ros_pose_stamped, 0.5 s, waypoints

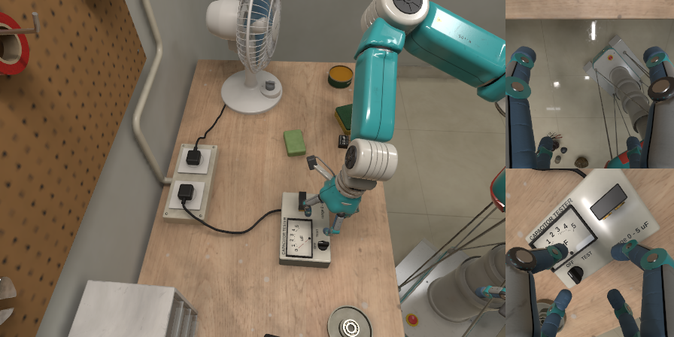R 442 -407 126, 18 -14 -97, -75 62 -23, 61, tips 0 -38 123, 37 0 123, 0 37 123, -38 0 123. L 416 -49 258, 0 0 -100, 0 -100 0, 126, tips 0 73 123, 73 0 123, 0 -73 123, -73 0 123. Camera 753 -241 814, -32 -45 -83, -77 64 -4
right_pose: {position: {x: 0.4424, y: -0.4065, z: 0.1260}, orientation: {x: -0.422, y: 0.899, z: -0.103, w: 0.051}}
right_gripper: {position: 0.0612}
right_thumb: {thumb_x: 0.0000, thumb_y: -0.0376, thumb_z: 0.1230}
right_index: {index_x: 0.0370, index_y: 0.0000, index_z: 0.1227}
right_middle: {middle_x: 0.0000, middle_y: 0.0371, middle_z: 0.1227}
right_ring: {ring_x: -0.0377, ring_y: 0.0000, ring_z: 0.1230}
left_pose: {position: {x: 0.4161, y: -0.0488, z: 0.2580}, orientation: {x: -1.000, y: -0.001, z: 0.000, w: 0.000}}
left_gripper: {position: 0.1261}
left_thumb: {thumb_x: 0.0000, thumb_y: 0.0727, thumb_z: 0.1231}
left_index: {index_x: 0.0728, index_y: 0.0000, index_z: 0.1231}
left_middle: {middle_x: 0.0000, middle_y: -0.0728, middle_z: 0.1231}
left_ring: {ring_x: -0.0728, ring_y: 0.0000, ring_z: 0.1231}

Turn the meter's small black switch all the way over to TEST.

right_pose: {position: {x: 0.4701, y: -0.3717, z: 0.1172}, orientation: {x: -0.686, y: 0.728, z: -0.008, w: 0.005}}
right_gripper: {position: 0.0617}
right_thumb: {thumb_x: 0.0000, thumb_y: -0.0377, thumb_z: 0.1230}
right_index: {index_x: 0.0371, index_y: 0.0000, index_z: 0.1226}
right_middle: {middle_x: 0.0000, middle_y: 0.0371, middle_z: 0.1226}
right_ring: {ring_x: -0.0380, ring_y: 0.0000, ring_z: 0.1230}
left_pose: {position: {x: 0.4162, y: -0.0490, z: 0.2580}, orientation: {x: -1.000, y: 0.000, z: 0.000, w: 0.000}}
